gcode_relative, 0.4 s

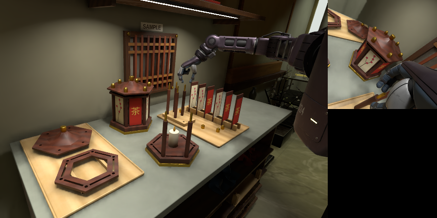R 437 -501 236, 1 1 -100, 98 21 1, 26, tips 12 20 104, 19 59 106, 5 59 105, -9 34 55, -18 33 50. Base. Camera 293 394 446, 25 -89 -37, -96 -29 6

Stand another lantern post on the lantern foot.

G91 G1 X13.6 Y-59.1 Z-12.7 A-0.3 B0.4 C-10.2 S25.6
